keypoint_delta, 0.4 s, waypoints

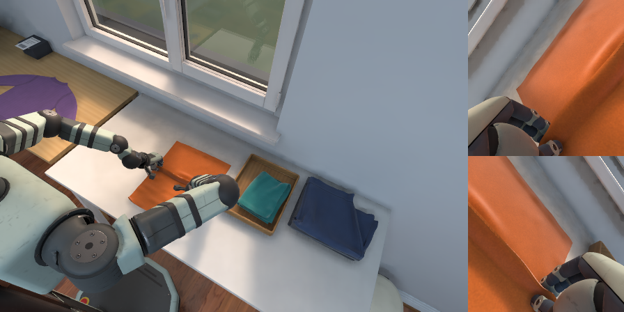R -46 1008 554, 0 100 -1, 46 1 89, 0, tips 15 39 100, 17 51 105, 4 51 105, -11 46 103. L -271 1010 667, -1 100 0, -46 0 -89, 2, tips 14 -37 101, 17 -51 105, 3 -51 105, -10 -46 102. Base. Camera 1028, 5 80 60, 100 -7 0

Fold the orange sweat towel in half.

R501453501500500500500500500t504529480i499474487m500488494r500499500 L500453501502501505498501497t504469479i499526487m501513494r500501500 B500500500
